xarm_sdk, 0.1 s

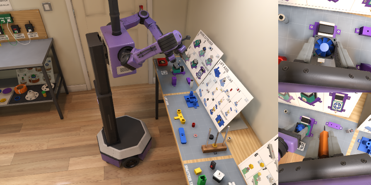R 506 -115 234, 44 13 -89, 28 -96 0, 20. L 526 20 74, 48 -10 -87, -21 -98 0, 49. Base. Camera -204 -1418 1119, 20 74 -64, 95 -30 -5
right.set_servo_cartesian([506.3, -115.0, 233.7, -179.9, -27.1, 16.4])
right.set_gripper_position(182)
left.set_servo_cartesian([526.0, 19.8, 74.1, -179.9, -29.6, -11.9])
left.set_gripper_position(441)
base.move(0.0, 0.0, 0.0)

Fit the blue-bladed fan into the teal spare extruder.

right.set_servo_cartesian([506.2, -115.0, 233.8, -179.9, -27.1, 16.4])
right.set_gripper_position(0)
left.set_servo_cartesian([526.1, 19.8, 67.0, -179.9, -29.6, -11.9])
left.set_gripper_position(350)
